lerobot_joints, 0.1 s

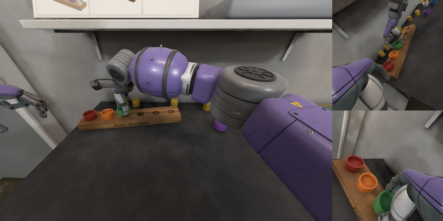R joints 134 -5 -89 63 -108 64 -140, 622 185 62, 0 0 -100, 84 54 0, 42, tips 14 16 124, 24 74 125, 6 73 125, -10 44 55. L joints 106 89 -47 96 109 -78 -26, 477 425 122, -1 0 -100, -81 58 1, 67, tips 15 -6 125, 24 -87 125, 6 -88 125, -10 -40 66. Torso joints 236. Base. Head 0 35. Camera 224 0 334, 82 0 -57, 0 -100 0
{"right_j1.pos": 133.9, "right_j2.pos": -4.5, "right_j3.pos": -88.7, "right_j4.pos": 63.1, "right_j5.pos": -107.6, "right_j6.pos": 63.7, "right_j7.pos": -140.1, "right_grip.pos": 44, "right_thumb_x.pos": 14.3, "right_thumb_y.pos": 16.3, "right_thumb_z.pos": 124.5, "right_index_x.pos": 24.0, "right_index_y.pos": 74.1, "right_index_z.pos": 125.3, "right_middle_x.pos": 6.1, "right_middle_y.pos": 73.3, "right_middle_z.pos": 125.3, "right_ring_x.pos": -10.1, "right_ring_y.pos": 43.6, "right_ring_z.pos": 55.3, "left_j1.pos": 105.9, "left_j2.pos": 89.1, "left_j3.pos": -46.9, "left_j4.pos": 96.5, "left_j5.pos": 108.9, "left_j6.pos": -78.3, "left_j7.pos": -26.3, "left_grip.pos": 69, "left_thumb_x.pos": 15.4, "left_thumb_y.pos": -6.0, "left_thumb_z.pos": 124.7, "left_index_x.pos": 23.9, "left_index_y.pos": -87.5, "left_index_z.pos": 125.2, "left_middle_x.pos": 6.4, "left_middle_y.pos": -87.8, "left_middle_z.pos": 125.3, "left_ring_x.pos": -9.9, "left_ring_y.pos": -40.2, "left_ring_z.pos": 66.2, "t1.pos": 235.6, "forward.pos": 0.0, "left.pos": 0.0, "turn_left.pos": 0.0, "pan.pos": 0.1, "tilt.pos": 35.0}

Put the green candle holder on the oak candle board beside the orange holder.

{"right_j1.pos": 133.5, "right_j2.pos": -4.3, "right_j3.pos": -89.0, "right_j4.pos": 63.5, "right_j5.pos": -107.9, "right_j6.pos": 63.4, "right_j7.pos": -139.8, "right_grip.pos": 29, "right_thumb_x.pos": 15.8, "right_thumb_y.pos": 38.7, "right_thumb_z.pos": 120.2, "right_index_x.pos": 22.9, "right_index_y.pos": 63.4, "right_index_z.pos": 123.2, "right_middle_x.pos": 5.4, "right_middle_y.pos": 61.7, "right_middle_z.pos": 121.9, "right_ring_x.pos": -10.1, "right_ring_y.pos": 43.7, "right_ring_z.pos": 55.3, "left_j1.pos": 105.9, "left_j2.pos": 89.1, "left_j3.pos": -46.9, "left_j4.pos": 96.5, "left_j5.pos": 108.9, "left_j6.pos": -78.3, "left_j7.pos": -26.3, "left_grip.pos": 70, "left_thumb_x.pos": 15.4, "left_thumb_y.pos": -6.0, "left_thumb_z.pos": 124.7, "left_index_x.pos": 23.9, "left_index_y.pos": -87.7, "left_index_z.pos": 125.2, "left_middle_x.pos": 6.4, "left_middle_y.pos": -87.3, "left_middle_z.pos": 125.3, "left_ring_x.pos": -9.9, "left_ring_y.pos": -39.9, "left_ring_z.pos": 66.2, "t1.pos": 235.6, "forward.pos": 0.0, "left.pos": -0.2, "turn_left.pos": 0.0, "pan.pos": 0.1, "tilt.pos": 35.1}
